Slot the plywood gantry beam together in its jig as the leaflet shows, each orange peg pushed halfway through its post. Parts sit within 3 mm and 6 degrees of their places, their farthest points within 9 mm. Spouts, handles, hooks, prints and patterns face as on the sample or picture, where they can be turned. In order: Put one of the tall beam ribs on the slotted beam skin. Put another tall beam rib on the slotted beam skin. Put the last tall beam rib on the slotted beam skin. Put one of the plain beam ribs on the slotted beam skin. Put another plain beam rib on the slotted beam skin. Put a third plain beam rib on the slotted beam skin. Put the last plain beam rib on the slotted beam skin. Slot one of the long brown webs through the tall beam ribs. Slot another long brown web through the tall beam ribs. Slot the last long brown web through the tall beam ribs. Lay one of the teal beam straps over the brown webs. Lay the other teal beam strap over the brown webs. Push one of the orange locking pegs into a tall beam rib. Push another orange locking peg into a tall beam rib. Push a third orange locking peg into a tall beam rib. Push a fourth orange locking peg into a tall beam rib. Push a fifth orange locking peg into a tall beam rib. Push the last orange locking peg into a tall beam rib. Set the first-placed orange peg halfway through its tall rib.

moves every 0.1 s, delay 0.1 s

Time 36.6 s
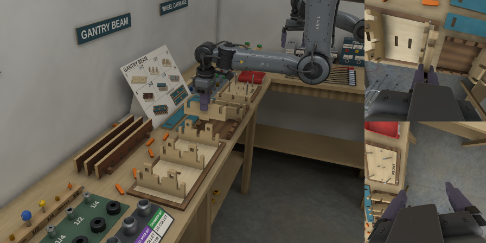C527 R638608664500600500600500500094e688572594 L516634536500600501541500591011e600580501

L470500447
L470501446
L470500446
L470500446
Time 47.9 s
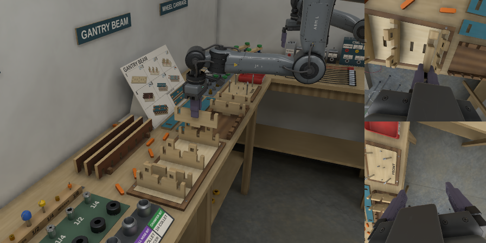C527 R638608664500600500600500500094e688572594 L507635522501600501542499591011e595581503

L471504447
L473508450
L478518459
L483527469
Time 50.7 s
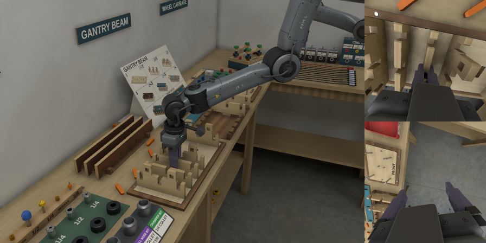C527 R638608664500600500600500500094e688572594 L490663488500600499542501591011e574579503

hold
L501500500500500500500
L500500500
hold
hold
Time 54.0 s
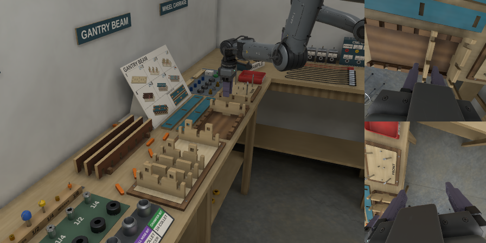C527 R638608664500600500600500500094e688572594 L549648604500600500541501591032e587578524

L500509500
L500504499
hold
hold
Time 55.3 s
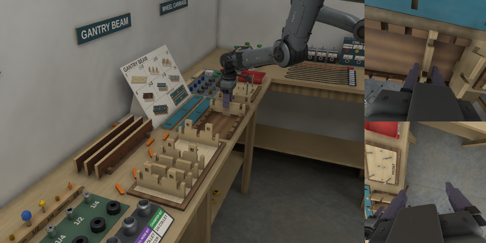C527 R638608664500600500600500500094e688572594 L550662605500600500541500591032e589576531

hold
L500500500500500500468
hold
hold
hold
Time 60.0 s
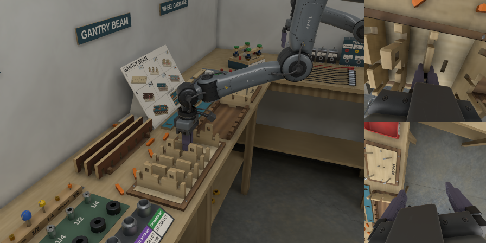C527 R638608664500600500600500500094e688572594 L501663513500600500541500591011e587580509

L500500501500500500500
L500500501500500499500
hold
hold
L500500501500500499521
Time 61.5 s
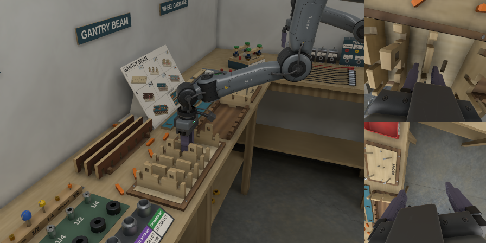C527 R638608664500600500600500500094e688572594 L501662513501600500541500591032e587580508

L504467508
L509459517
L518469534
L526485549
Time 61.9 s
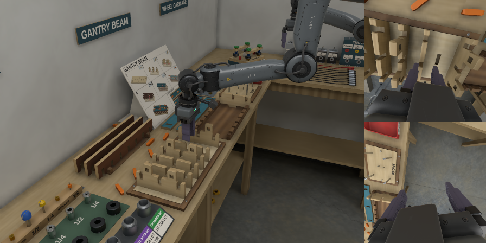C527 R638608664500600500600500500094e688572594 L503648519500600500541500591032e593581505

L530495557
L530498557
L529498556
L529498557
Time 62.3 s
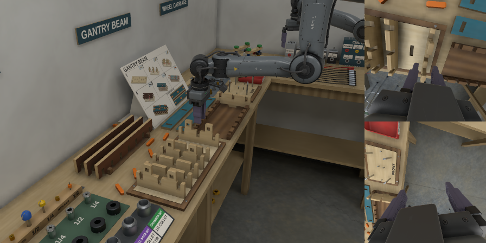C527 R638608664500600500600500500094e688572594 L516645543500600499541500591032e595581503

L530498557
L530498558
L529498557
L529498557
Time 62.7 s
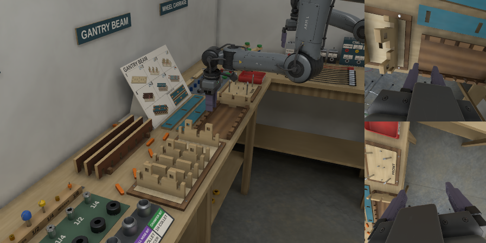C527 R638608664500600500600500500094e688572594 L529644569500600499541500591032e591581507

L529498557
L529498557
L530498557
L530498557
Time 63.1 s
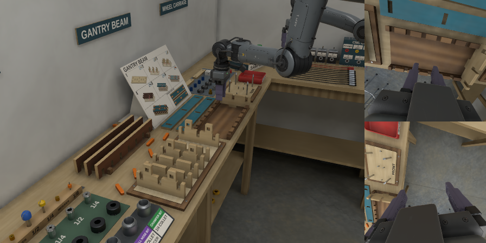C527 R638608664500600500600500500094e688572594 L540644591500600499541500591032e587580516

L530498557
L529499556e505484548
L526505551e508481548
L523512544e509480544
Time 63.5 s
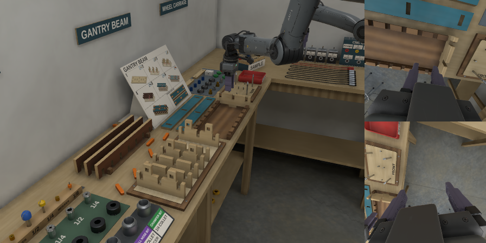C527 R638608664500600500600500500094e688572594 L553643615501600499541500591032e587575536

L514516525e506485528
L506516509
L500512500
hold
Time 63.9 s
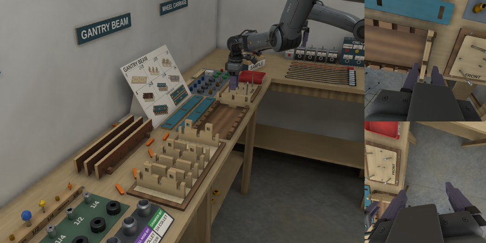C527 R638608664500600500600500500094e688572594 L560649628500600499541500591032e589568549

L499501500
hold
hold
L500500500
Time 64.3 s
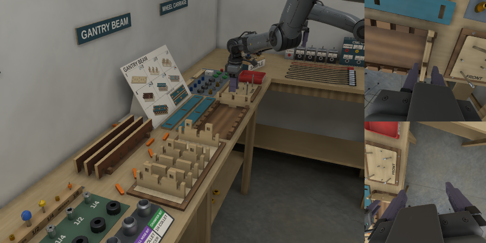C527 R638608664500600500600500500094e688572594 L560651628501600500541500591032e589568550

L500501500
L500505500500500501500
L500510500
L500518500
L500524500
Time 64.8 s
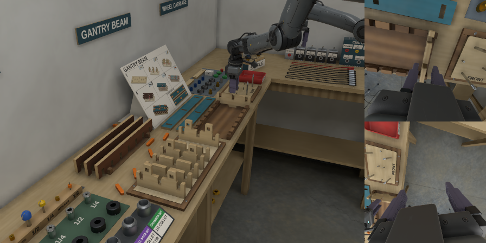C527 R638608664500600500600500500094e688572594 L560654628500600500541500591032e589566552

L500521500
L500514500501500500500
L500507500
hold
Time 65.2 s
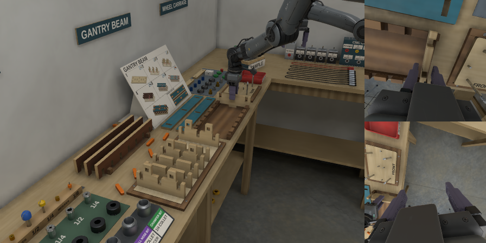C527 R638608664500600500600500500094e688572594 L560662628500600500541500591032e587564554

hold
L500500500500500500468
hold
hold
hold
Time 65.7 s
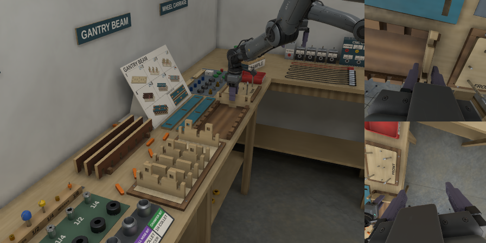C527 R638608664500600500600500500094e688572594 L560662628500600500541500591032e587564554

hold
hold
hold
hold
L500492500
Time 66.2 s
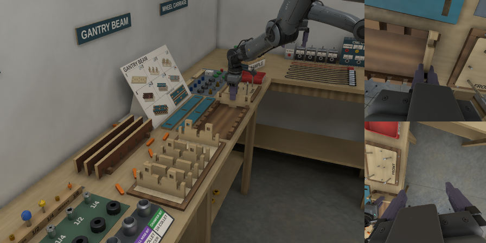C527 R638608664500600500600500500094e688572594 L560662628500600500541500591011e587564554

L499483499
L495471492
L490463482
L483470467
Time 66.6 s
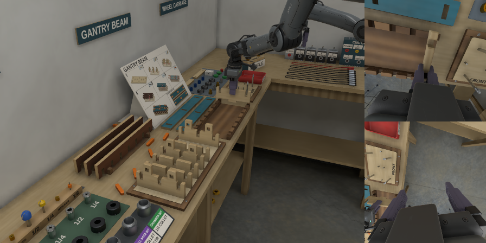C527 R638608664500600500600500500094e688572594 L558653626500600501541499591011e589568549

L477482454
L473490447
L472493446
L471494447
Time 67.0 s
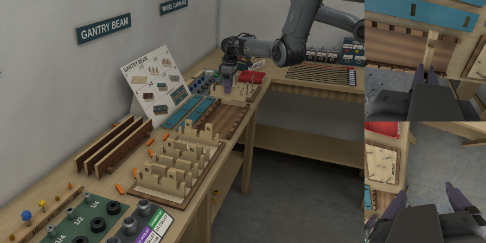C527 R638608664500600500600500500094e688572594 L548645606500600501541499591011e588577530

L471494447
L472494447
L472494447
L472493447
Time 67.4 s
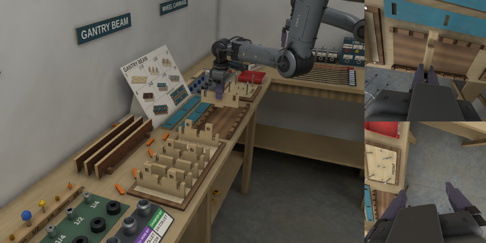C527 R638608664500600500600500500094e688572594 L536642582500600501542499591011e588580513

L472493447
L472494448
L472494448
L472493448
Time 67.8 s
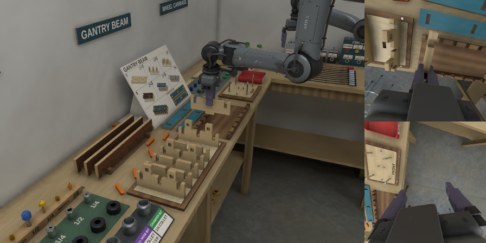C527 R638608664500600500600500500094e688572594 L524639559500600501542499591011e592580503

L472494447499500500500
L473497450
L475502454
L480514463
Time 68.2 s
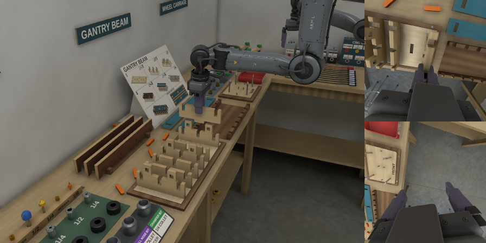C527 R638608664500600500600500500094e688572594 L510637534500600500542500591011e594580502

L486527474
L493536486
L497538495
L499530500
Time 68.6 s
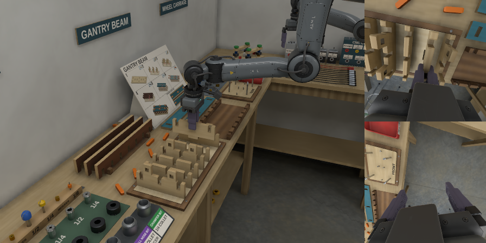C527 R638608664500600500600500500094e688572594 L506650526500600500541500591011e593580506

L500519501
L500510500
L500504500
hold
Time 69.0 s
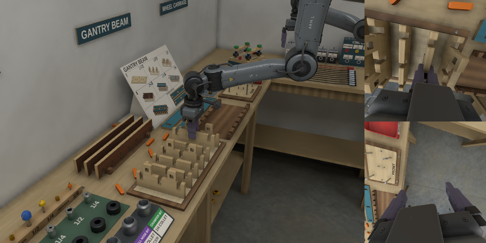C527 R638608664500600500600500500094e688572594 L506657526500600500542500591011e592580509

hold
hold
L501504500
L501508500
L501510500
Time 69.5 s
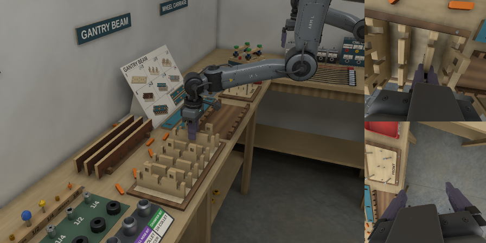C527 R638608664500600500600500500094e688572594 L507659526500600500541500591011e592580510

L500509500
L500509500500500501500
L501511500501500501500
L501509500
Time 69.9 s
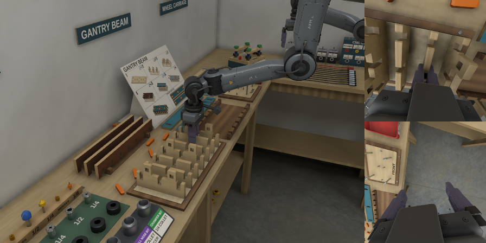C527 R638608664500600500600500500094e688572594 L506662526499600500541500591011e591580511

hold
L501503500500500500500
L501501500500500499500
L501500500
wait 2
L500500501500500499521
hold
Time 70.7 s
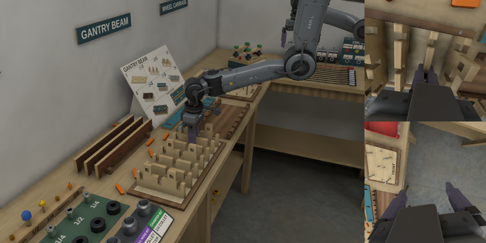C527 R638608664500600500600500500094e688572594 L506663526499600501541500591011e591580511

hold
hold
hold
L500500499
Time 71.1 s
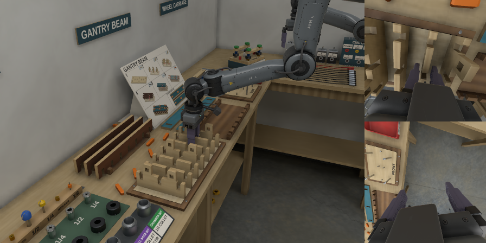C527 R638608664500600500600500500094e688572594 L506663526500600501541500591032e591580511

hold
hold
hold
L500493500
L498484500
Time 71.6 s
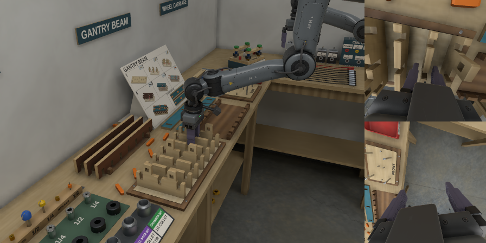C527 R638608664500600500600500500094e688572594 L506663526500600501541500591032e591580511

L492472501
L486464501499502500496
L482466501500509500500
L480472501500517500500
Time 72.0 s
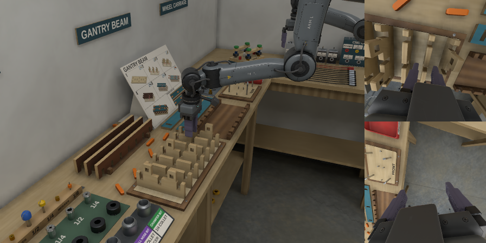C527 R638608664500600500600500500094e688572594 L502650526500600500544500590032e589580508

L474473502500525500500
L466469503500531500500
L458465504500533500500
L455463504500534500500
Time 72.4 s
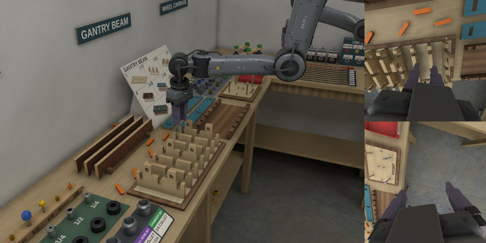C527 R638608664500600500600500500094e688572594 L492639527500600500572500570028e580580507

L455462503500534500500
L455462503500533500500
L454462504500533500500
L454462504500533500500
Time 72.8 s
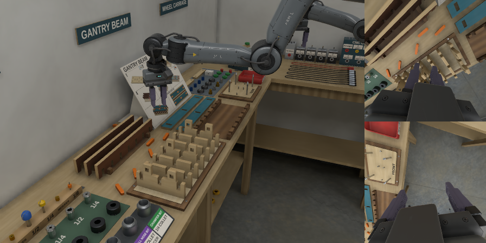C527 R638608664500600500600500500094e688572594 L472622529500600500597500525028e561574512

L456463503500533500500
L460466503500531500500
L468474502501525500500
L478483502501519500500
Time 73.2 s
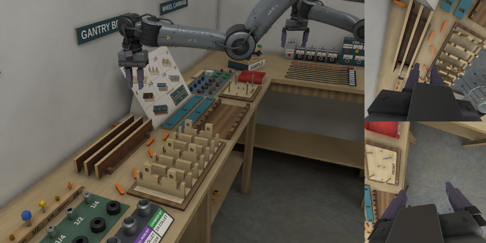C527 R638608664500600500600500500094e688572594 L451604530500600500596500471028e537560516

L487496501500511501500
L493506501
L498507500500500500500
L499503500
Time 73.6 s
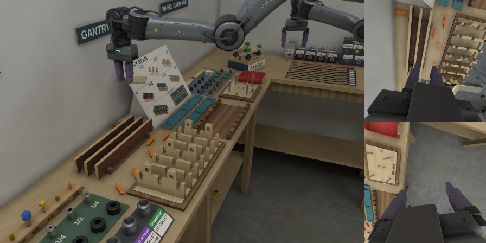C527 R638608664500600500600500500094e688572594 L446603531500600500591500458028e534556515

hold
hold
hold
R500501500 L500501500
R500505500e500506500 L500505500e501507500
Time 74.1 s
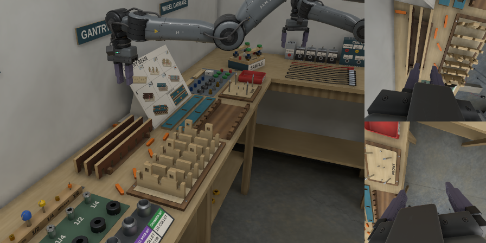C527 R638608664500600500600500500094e688572594 L446604531500600500591500458028e533556515

R500511500e500512500 L500511500e501513500
R500516500e500517500 L501517500e501518500
R500520500e500519500 L500520500e500520500
R500525500e500521499 L500525500e500521499
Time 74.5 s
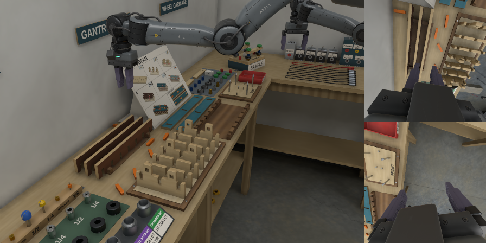C527 R638613664500600500600500500094e688576594 L446608531500600500591500459028e534561515

R501526500e500521498 L500526500e500521499
R500523500e500521499 L500523500e500521499
R500520500e500521500 L500520500e500521500
R500520500e500521500 L500519500e500521500
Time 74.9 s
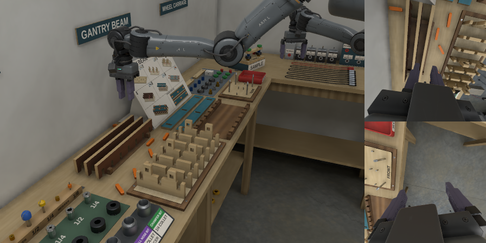C527 R638623664500600500600500500094e688585593 L446619531500600500591500458028e534570515

R500521500e500521500 L500520500e500521500
R500521500e500521500 L500521500e500521500
R500520500e500521500 L500521500e500521500
R500521500e500521500 L500521500e500521500
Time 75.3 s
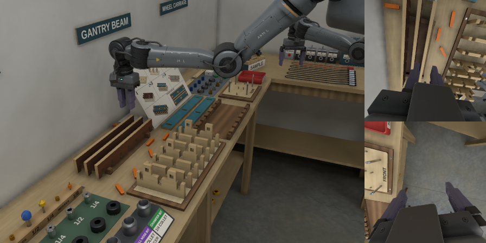C527 R638633664500600500600500500094e688595593 L446628531500600500591500459028e534580515

R500521500e500521500 L500521500e500521500
R500520500e500520500 L500520500e500521500
R500519500e500520500 L500519500e500520500
R500520500e500520500 L500520500e500520500
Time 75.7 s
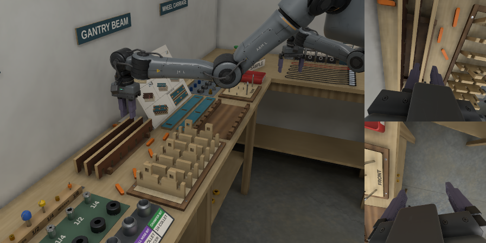C527 R638642664500600500600500500094e688604593 L446638531500600500591500459028e534589515

R500520500e500520500 L500520500e500520500
R500520500e500520500 L500519500e500520500
R500519500e500520500 L500519500e500520500
R500518500e501520501 L500518500e500520500
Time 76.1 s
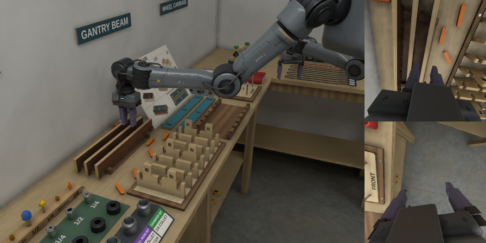C527 R638652664500600500600500500094e688615593 L446647531500600500591500458028e534600515

R500513500e501519503 L500514500e500520501
R500507500e501512502 L500508500e500513501
hold
L499500500
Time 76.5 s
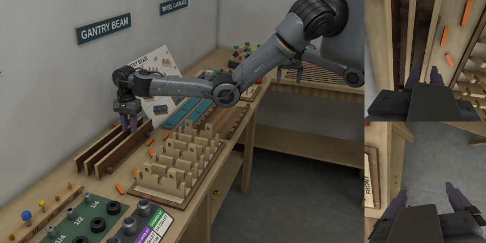C527 R638657664500600500600500500094e688620594 L446653531500600500591500458028e534606515

hold
hold
R500501500
L500502500
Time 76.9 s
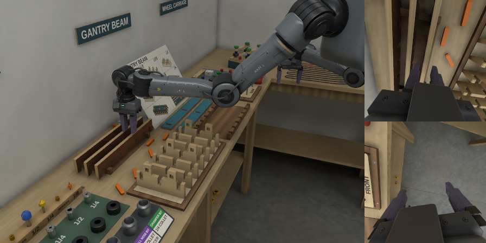C527 R638657664500600500600500500094e688620594 L446652531500600500591500459028e534605515

L500507500
L501514500
L501521500
L500524500
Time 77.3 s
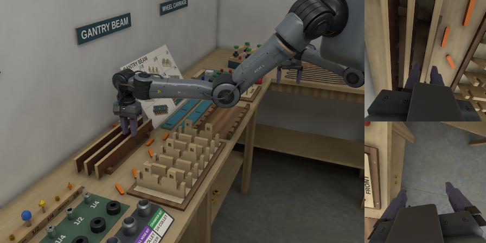C527 R638657664500600500600500500094e688620594 L446657531500600500591500458028e534605514

L500519500
L500512500
hold
hold
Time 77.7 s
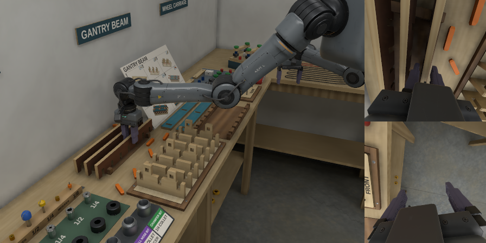C527 R638657664500600500600500500094e688620594 L446664531500600500591500458028e534606513

L500500500499500500472
hold
hold
hold
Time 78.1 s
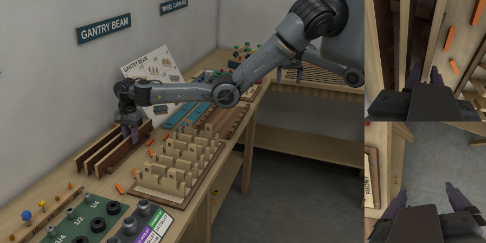C527 R638657664500600500600500500094e688620594 L446664531500600499591499459024e534606513

hold
hold
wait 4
Le495496496
Le492494494
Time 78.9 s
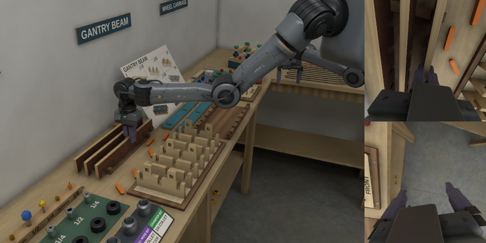C527 R638657664500600500600500500094e688620594 L446664531500600499591500458011e533605512

Le492493494
Le492492494
Le491490494
Le490489494
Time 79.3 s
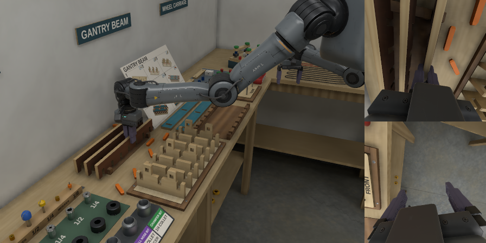C527 R638657664500600500600500500094e688620594 L446664531500600499591500458011e530603511

Le489488493
L500500500e489487493
Le489486493
Le489485493
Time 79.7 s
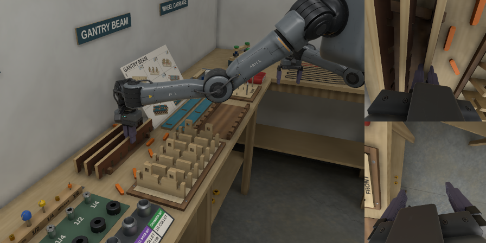C527 R638657664500600500600500500094e688620594 L446664531500600499591500458011e524596507

Le489485493
Le489484494
Le490484495
L500500500500500500500e490484496
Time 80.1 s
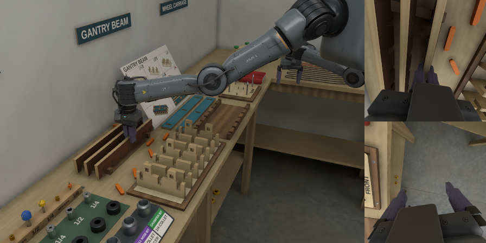C527 R637657664500600500600500500094e688620594 L446664531500600499591500458011e521591506

Le491485497
Le492486499
Le493486500
Le494487501
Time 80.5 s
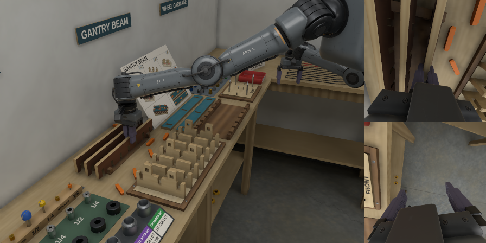C527 R638657664500600500600500500094e688620594 L446664531500600500591500459011e516583505

Le495489502
Le495489502
Le495489503
Le496489504
